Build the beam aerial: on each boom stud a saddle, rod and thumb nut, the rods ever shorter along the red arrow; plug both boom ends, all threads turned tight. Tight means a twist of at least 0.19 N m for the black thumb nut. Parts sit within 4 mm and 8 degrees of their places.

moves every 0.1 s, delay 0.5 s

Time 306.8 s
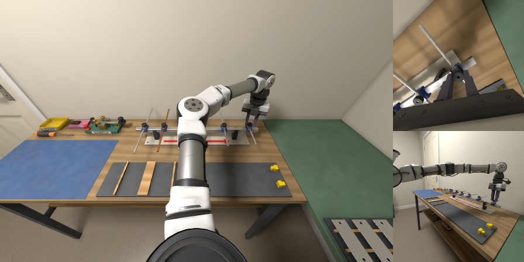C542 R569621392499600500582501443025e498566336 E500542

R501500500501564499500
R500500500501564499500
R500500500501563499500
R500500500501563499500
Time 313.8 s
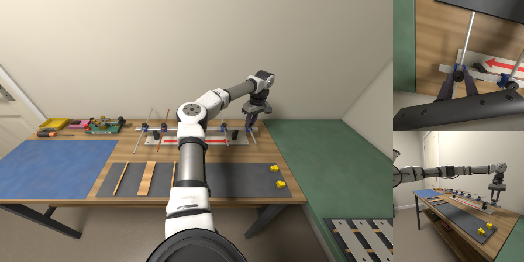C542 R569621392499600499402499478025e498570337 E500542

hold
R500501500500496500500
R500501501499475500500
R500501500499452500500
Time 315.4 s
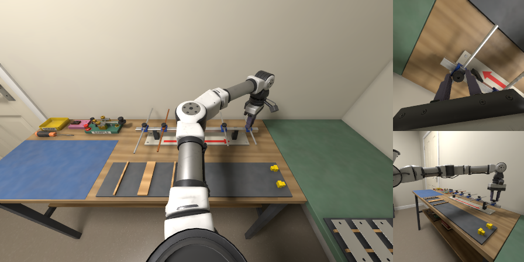C542 R569621392500600500442500419033e497569337 E500542

R500500500500437500500e499499500
R501500500499437500500
R500500500499437500500
R500500500499436501500
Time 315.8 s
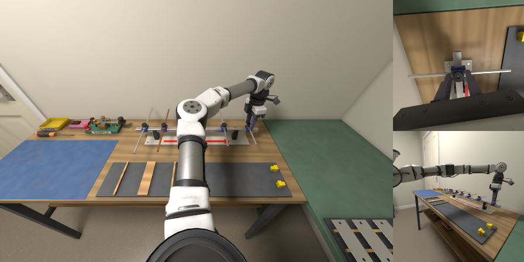C542 R569621392500600500537500407033e497567337 E500542

R500500500499436501500
R501500500499437500500
R500500500500437500500
R500500499500437501500
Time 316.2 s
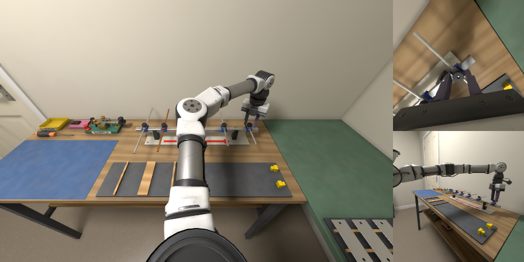C542 R569621392500600500595500469033e497566336 E500542

R500500500499437500500
R500500500499441500483
R499500500499461500500
R500500500500484500500
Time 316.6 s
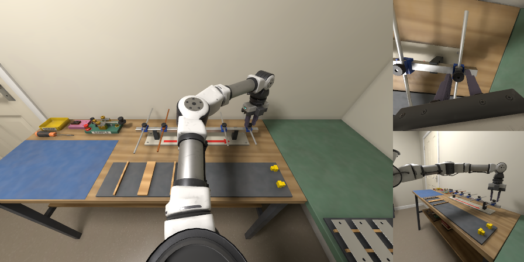C542 R569621392500600500590500544033e498564336 E500542

R500500500500497500500
hold
hold
R500500500500525500500
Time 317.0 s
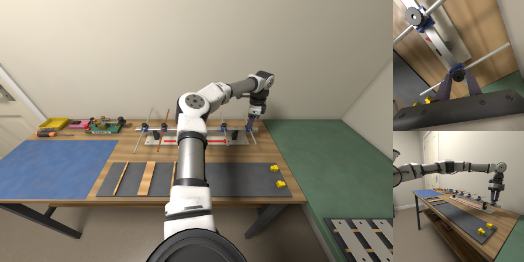C542 R569621392500600500525500597033e498561335 E500542

R500500500501549500500
R500500500501562500500
R500500500501563500500
R500500500501564499500
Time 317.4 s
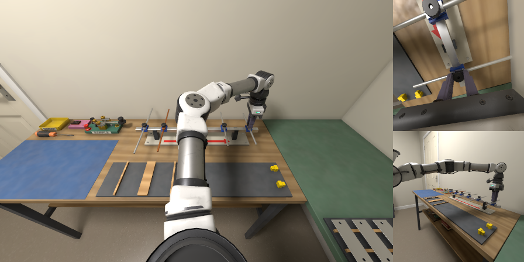C542 R569621392500600500510500599025e498561335 E500542

R500500500501563499500
R500500500501563499500
R500500500501563498500
R500500500501564498500
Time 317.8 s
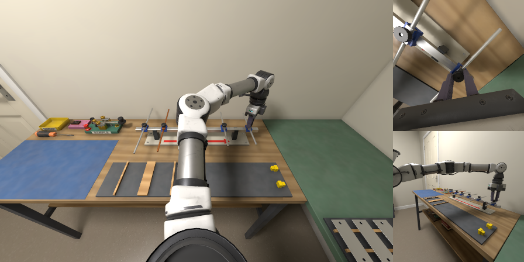C542 R569621392500600499576501565025e498563336 E500542

R500500500501564499500
R500500500501563499500
R500500500500563499500
R500500500500563499500
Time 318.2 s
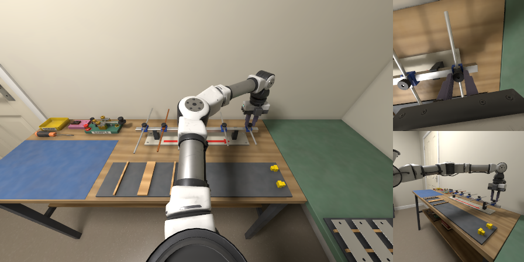C542 R569621392499600499600501494025e498565336 E500542

R500500500500563499500
R500500500501563499500
R500500500501564499500
R500500500501564499500
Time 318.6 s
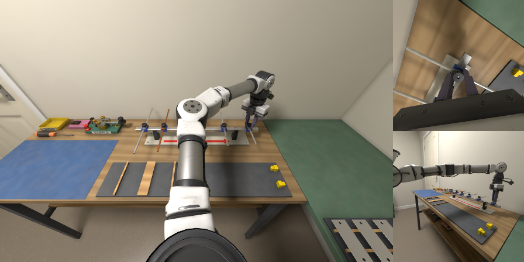C542 R569621392500600500549500413025e497567337 E500542

R500500500501563499500
R500500500501563499500
R500500500501563499500
R500500500501564499500
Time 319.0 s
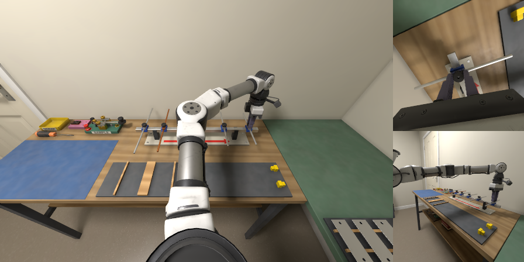C542 R569622392500600500475500403025e497569337 E500542

R500500500501564499500
R500500500501563499500
R500500500501559498510
R500500500501539499508
